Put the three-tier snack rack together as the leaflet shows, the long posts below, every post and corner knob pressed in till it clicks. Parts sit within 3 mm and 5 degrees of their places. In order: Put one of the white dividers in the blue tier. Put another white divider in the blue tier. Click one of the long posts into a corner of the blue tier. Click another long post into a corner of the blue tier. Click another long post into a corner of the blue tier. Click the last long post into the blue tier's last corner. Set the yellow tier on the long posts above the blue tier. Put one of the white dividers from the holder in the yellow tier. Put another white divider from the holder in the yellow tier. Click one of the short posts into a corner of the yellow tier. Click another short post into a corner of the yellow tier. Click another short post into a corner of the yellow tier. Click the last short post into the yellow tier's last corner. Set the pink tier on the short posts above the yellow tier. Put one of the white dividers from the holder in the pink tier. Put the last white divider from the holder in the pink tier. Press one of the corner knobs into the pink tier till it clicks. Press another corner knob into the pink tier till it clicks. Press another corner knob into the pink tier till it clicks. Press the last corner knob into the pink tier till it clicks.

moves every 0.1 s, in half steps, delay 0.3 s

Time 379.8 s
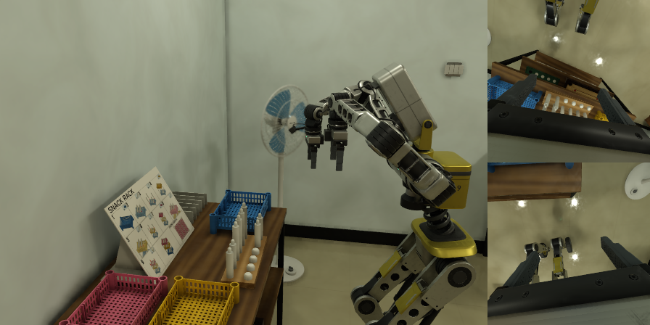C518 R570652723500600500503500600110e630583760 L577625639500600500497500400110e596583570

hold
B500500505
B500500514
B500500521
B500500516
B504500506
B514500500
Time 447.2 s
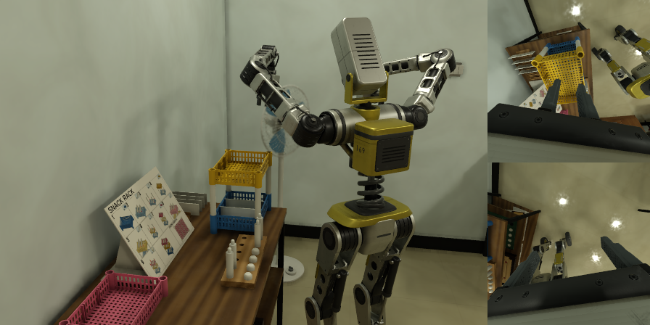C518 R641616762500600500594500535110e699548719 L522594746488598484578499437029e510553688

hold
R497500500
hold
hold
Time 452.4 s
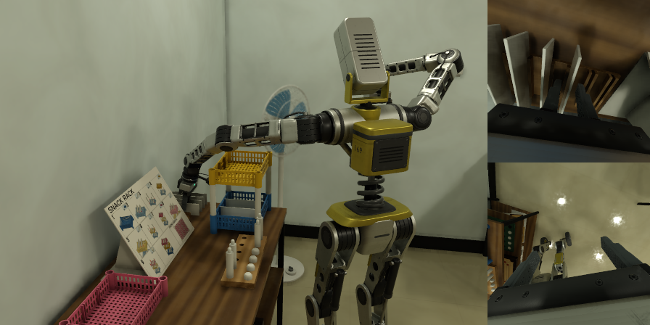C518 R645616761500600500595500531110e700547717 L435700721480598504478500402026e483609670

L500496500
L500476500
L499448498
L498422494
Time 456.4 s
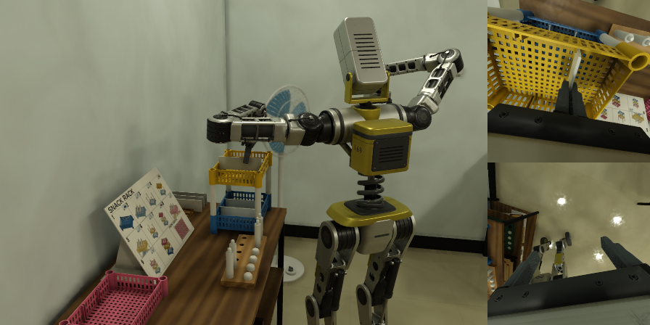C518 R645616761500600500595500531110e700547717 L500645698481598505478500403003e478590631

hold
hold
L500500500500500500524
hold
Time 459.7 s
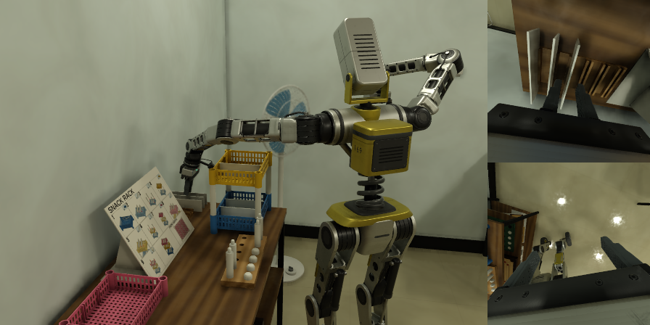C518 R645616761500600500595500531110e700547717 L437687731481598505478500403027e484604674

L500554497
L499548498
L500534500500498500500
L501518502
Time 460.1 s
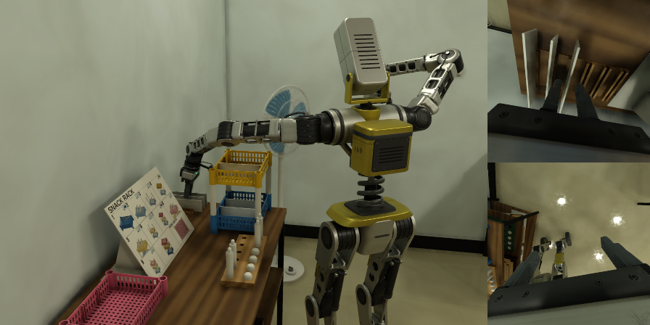C518 R645616761500600500595500531110e700548717 L437694731481598504478500403027e486609677

hold
hold
L499500498500500500473
hold
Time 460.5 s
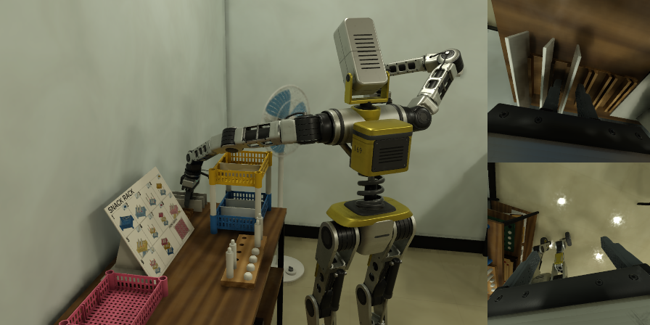C518 R645616761500600500595500531110e700547717 L437700731481598504479500402027e488613679

hold
L500500500
L500496500
L500476500
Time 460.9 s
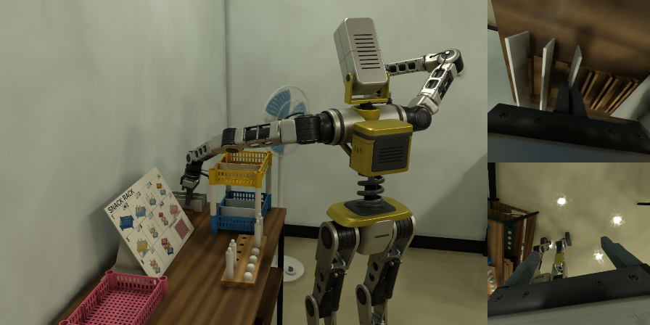C518 R645616761500600500595500531110e700548717 L437700731481598504478500402003e488613679

L500448500
L497422500e476438476
L496406498500500503500
L500400500
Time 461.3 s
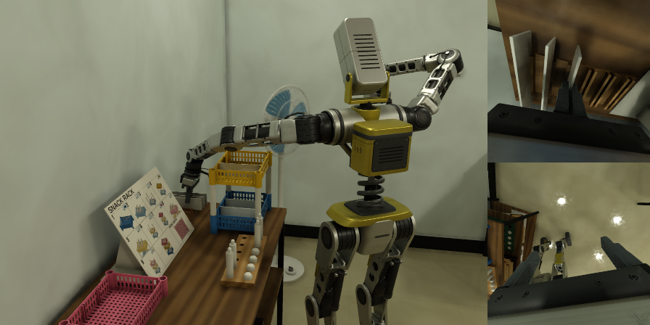C518 R645616761500600500595500531110e700548717 L437694731481598504478500402003e486608676

L503402500
L506402501500500500500
L511400501
L518402501500500503500
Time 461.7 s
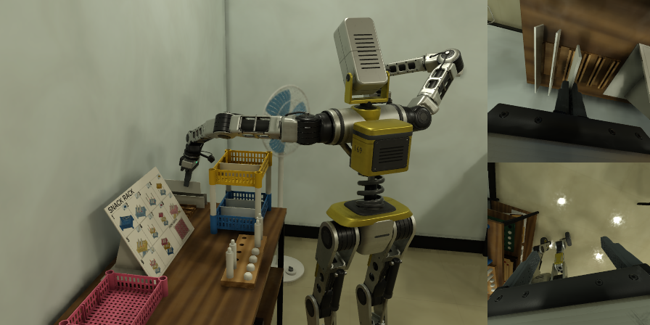C518 R645616761500600500595500531110e700547717 L437673731479598505478500402003e481595669

L524404502
L534408501
L544412501501500502500e500460477
L554420498
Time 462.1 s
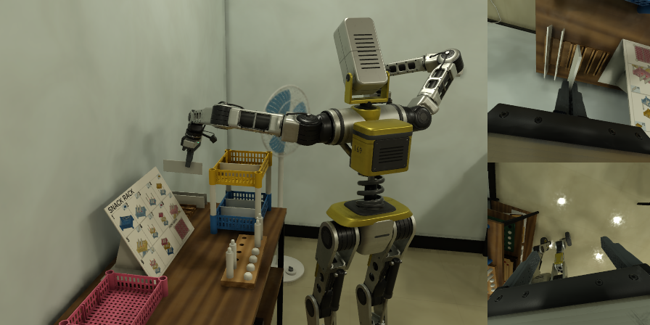C518 R645616761500600500595500531110e700547717 L440651731477597505478500402003e480585663

L566428497498500501500
L578440495498500501500
L585452492
L591466487500500500500
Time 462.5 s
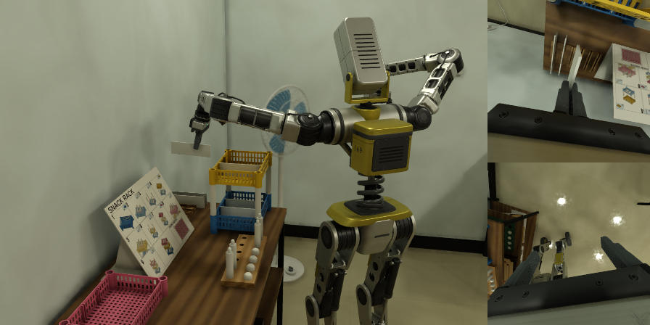C518 R645616761500600500595500531110e700547717 L452633731476597505478500402003e480578657

L596480483500500500500
L598494479501500502500
L598504477e502490493
L596512473498500501500
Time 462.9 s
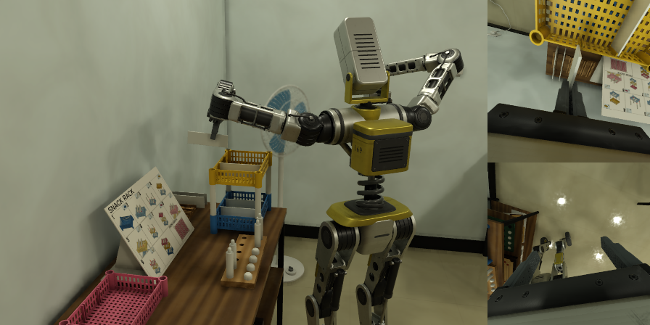C518 R645616761500600500595500531110e700547717 L472624728474597506478500402003e480575653

L595520472
L592528471
L585532472500498500500
L552522482
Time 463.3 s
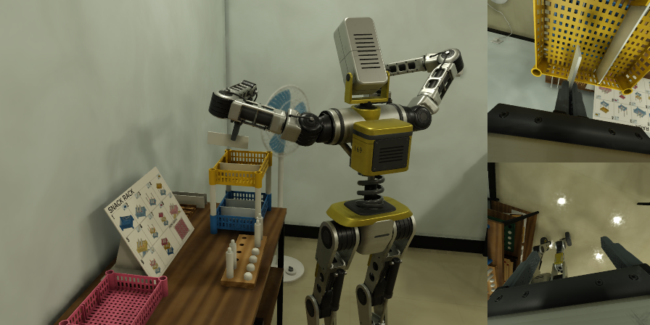C518 R645616761500600500595500531110e700547717 L493626722472596506478500402003e480574652

L519508495
hold
hold
L498514501499502498500
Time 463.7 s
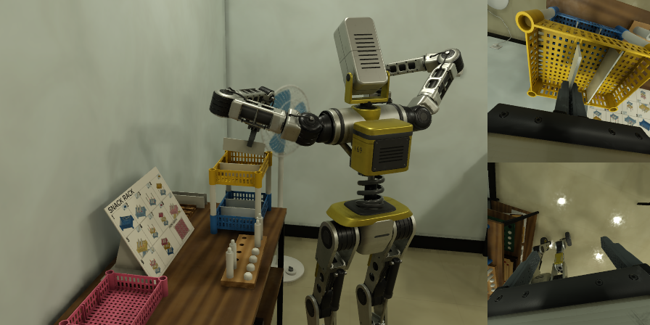C518 R645616761500600500595500531110e700547717 L505631718472596506479500402003e481573654

L500526503
L503524500
L506518498
L502522499498502491500
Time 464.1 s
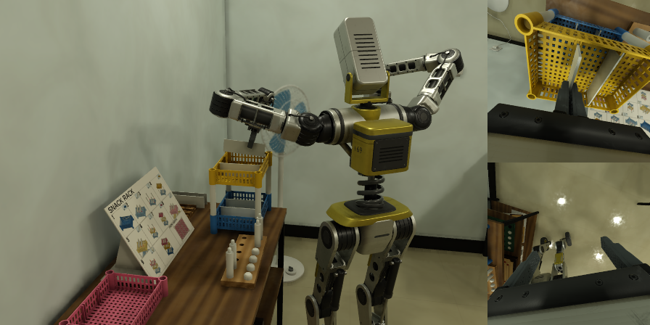C518 R645616761500600500595500531110e700547717 L505634718473596506478500402003e481574655

L496532501496500482500e495510486
L494544502497500487500
L498550501
L500544500
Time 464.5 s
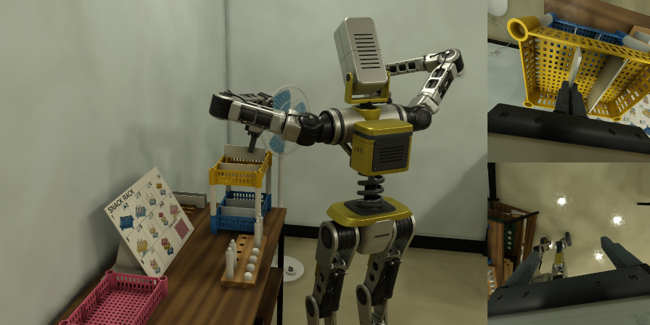C518 R645616761500600500595500531110e700547717 L505639718479598504478500402003e480576654

L500528500
L500512500
hold
hold
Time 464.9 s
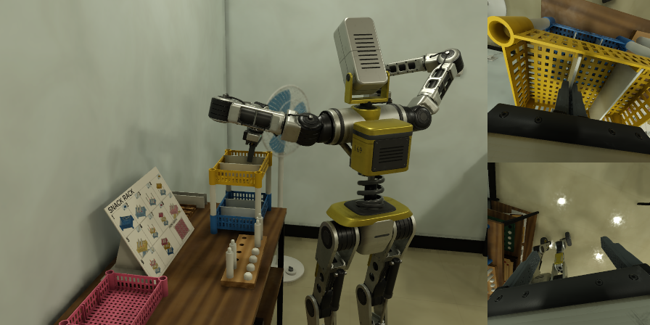C518 R645616761500600500595500531110e700547717 L504648718481598504478500402003e479579655

L500500500500500500524
hold
hold
hold
L500494500
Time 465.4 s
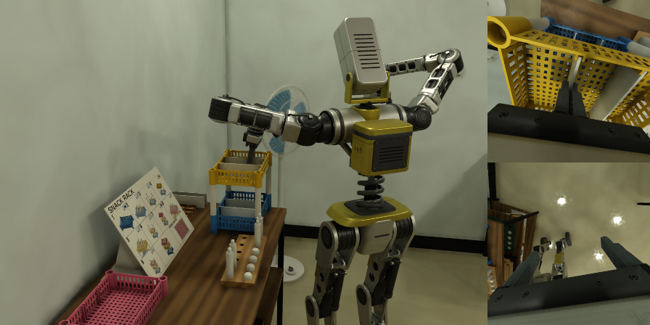C518 R645616761500600500595500531110e700547717 L505649718481598504478500402025e479579655

L500464500
L500432500
L500416500
L500418500
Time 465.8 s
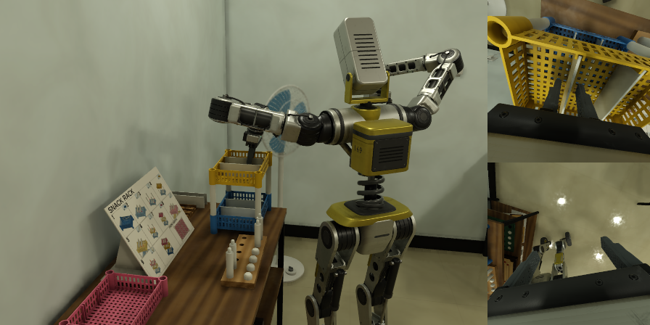C518 R645616761500600500595500531110e700547717 L505645718481598504478500403027e479578655

L500450500
L500484500
hold
hold
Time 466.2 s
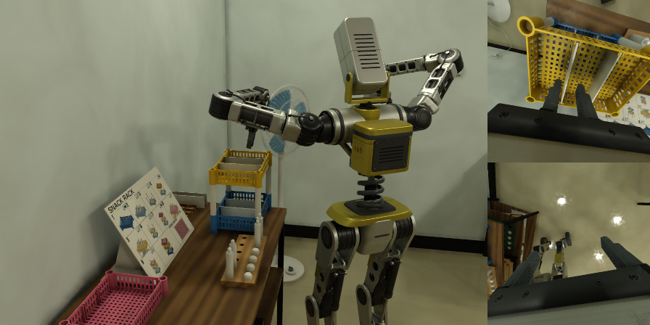C518 R645616761500600500595500531110e700547717 L505630718481598504478500402027e480575653

hold
B500500501
B500500508
B500500521
B500500535
R497500500 B500500548
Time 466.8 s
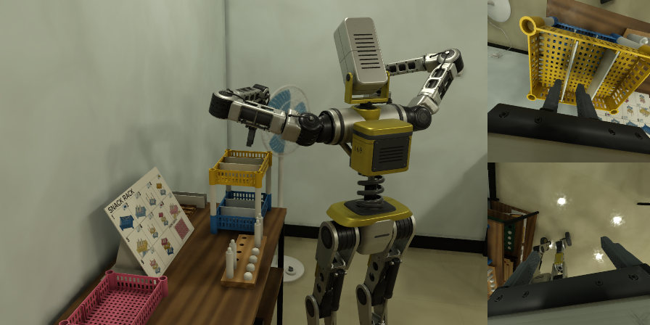C518 R644616761500600500595500532110e700547718 L504629718481598504478500402027e480575652

L499500498 B500500559
R497500500 B500500566
L499500498 B500500570
B500500571
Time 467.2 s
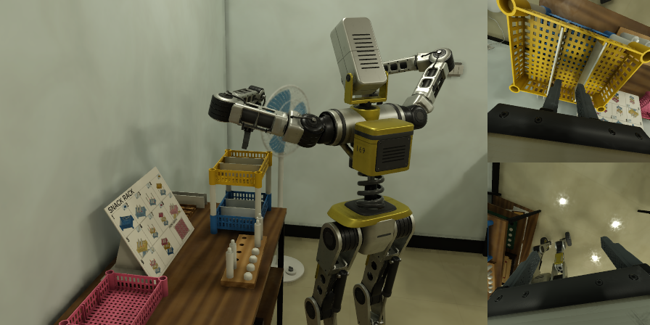C518 R630616764500600500590500543110e689547730 L497630705481598502490500400027e481575634

B500500569
B500500563
B500500554
B500500542
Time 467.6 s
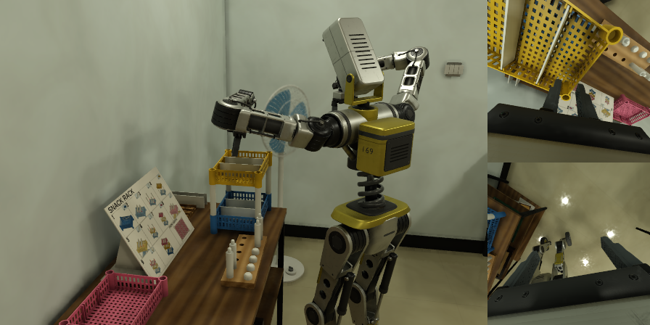C518 R605616766500600500579500561110e669547746 L487630679481598497512500401027e487575606

R501500502 L501500502 B500500529
B500500515
R504500502 L501500504500500500500
hold
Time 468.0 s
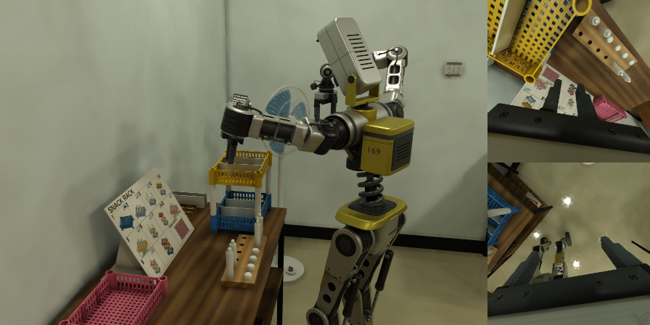C518 R587616764500600500569500573110e656547753 L484630660481598495527500404027e494575590

L500500500
hold
hold
hold
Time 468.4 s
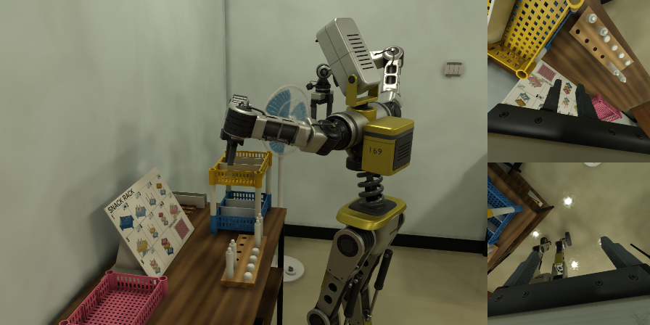C518 R586616764500600500568500574110e656547753 L484630659481598494528500404027e495575590

L501504494500498500519
L500522467498484501500
L501542436497470502500
L500550422497466502500
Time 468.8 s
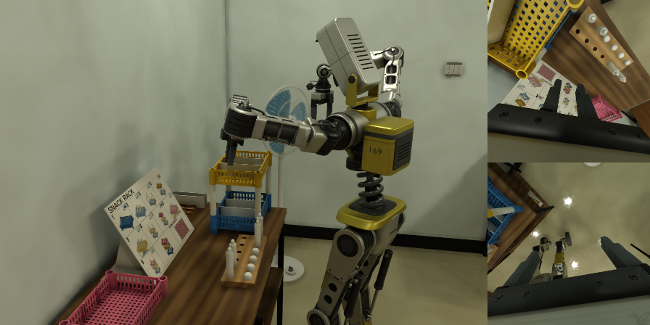C518 R586616764500600500568500574110e656547753 L484630659481598494529500404028e495575590

L500550422497464502500
L501550423497464502500
L503552422497464502500
L503550422497466502500
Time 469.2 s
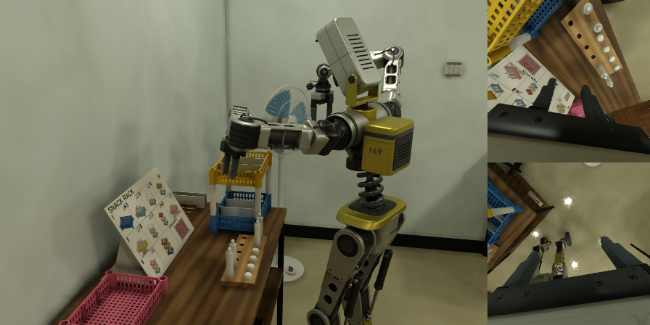C518 R586616764500600500568500574110e656547753 L484640643482598488552499414046e499584578

L503550422497466502500
L501548420497464502500
L500546419497464502500
L500546419497464502500e554526458
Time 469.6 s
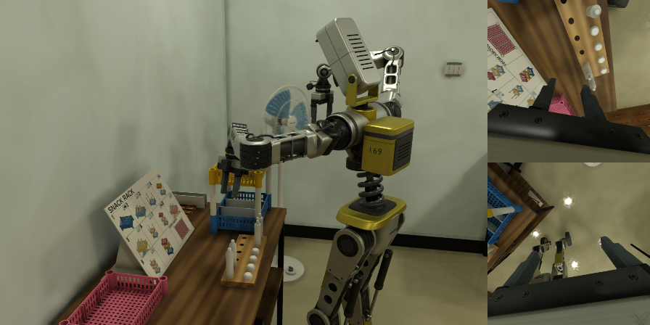C518 R586616764500600500568500574110e656547753 L484651626484597481573498431046e508595565

L501546420497464502500
L500548422497464502500
L499550424497466502500e545504473
L502552425497466502500e540496476
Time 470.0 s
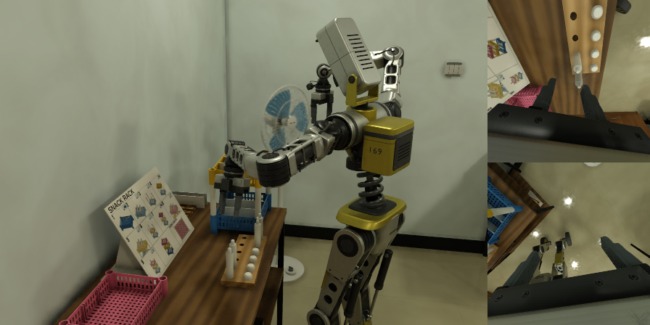C518 R586616764500600500568500574110e656547753 L484662608489596476589498454046e520602555

L502548430497466502500e534498481
L501530459497480502500e520504490
L500510487498494501500
L500500500
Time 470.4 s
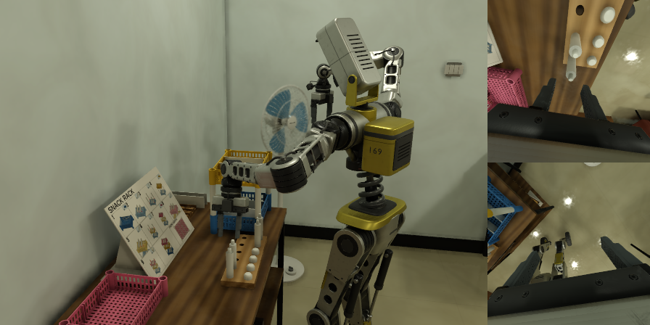C518 R586616764500600500568500574110e656547753 L485673591495596471598499480046e529602550

hold
hold
hold
L500532500
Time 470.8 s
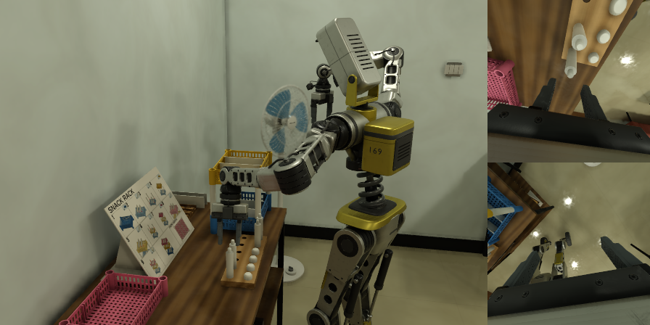C518 R586616764500600500568500574110e656547753 L485674589495595471598500482046e529603550

L500564500e468482515
L499576498e454474523
L500572500501502502500e452478527
L501548502e466482519
L500522500
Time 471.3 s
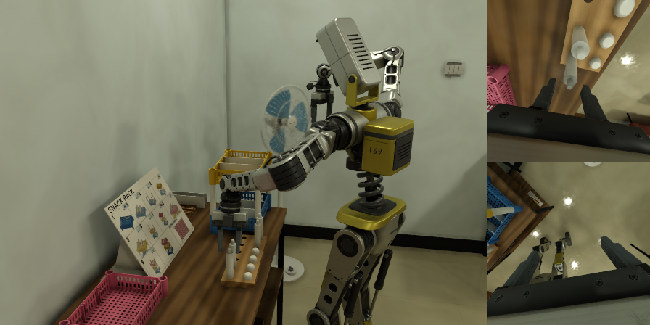C518 R586616764500600500568500574110e656547753 L484686589495595470598499482046e523599553

L500506500
hold
hold
L500500500500500500460
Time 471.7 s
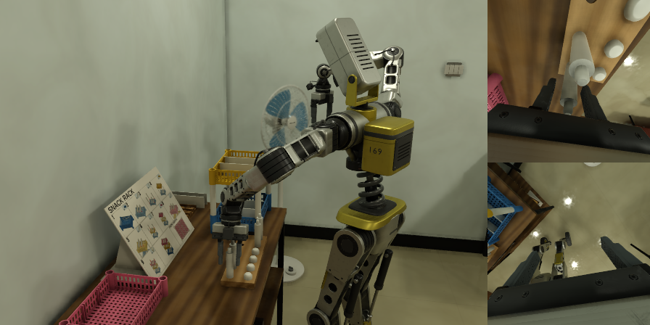C518 R586616764500600500568500574110e656547753 L484693589494596471598500481046e518597556

L500500500500500500460
L500500500500500500460
L500500500500500500478
L500494500
L500472500
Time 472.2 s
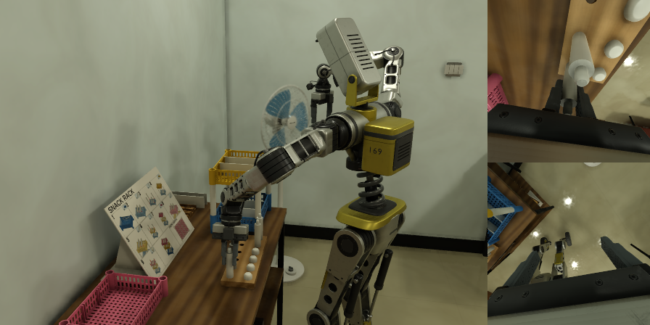C518 R586616764500600500568500574110e656547753 L485693589494596471598500481022e518597556

L498446501
L485424504500504500500
L473410511500510500500
L472404522499514498500e508506497
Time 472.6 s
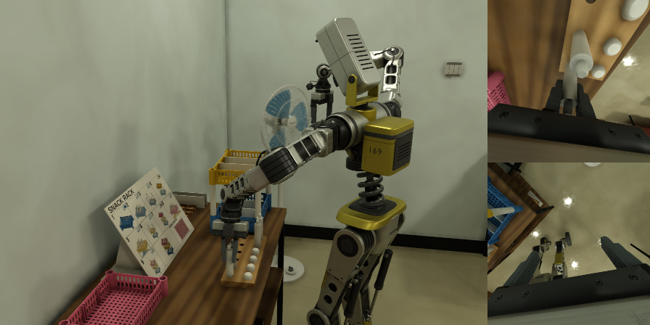C518 R586616764500600500568500574110e656547753 L484686589494596471598501481022e522597554

L477406536499514498500e492506503
L485410549500514500500e479500512
L494416563500514500500e464500523
L501424573499514498500
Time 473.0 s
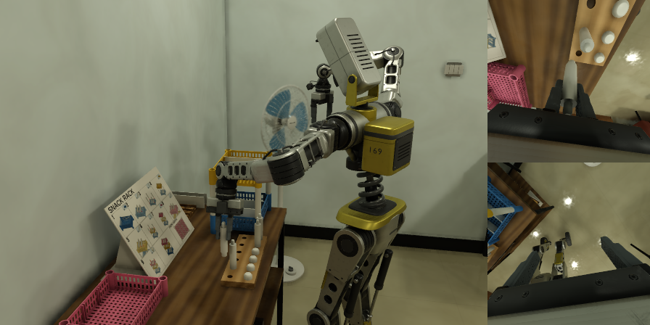C518 R586616764500600500568500574110e656547753 L479666594492596472596500473022e524597552

L506432579499514498500
L512440584500512500500
L518444588500512500500
L520448588500514500500
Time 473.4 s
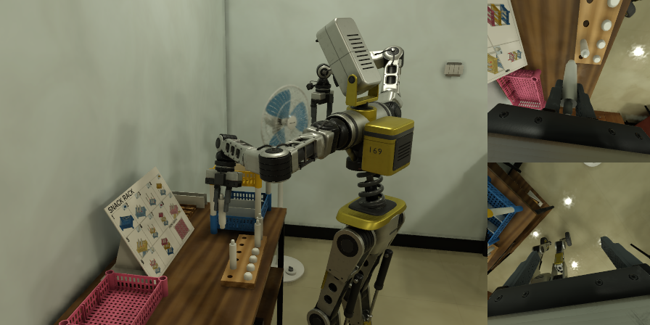C518 R586616764500600500568500574110e656547753 L479649609489596473593500463022e515596559

L522454590500514500500
L526458592499512498500
L529460592500512500500e450468582
L530460593500514500500e456466587
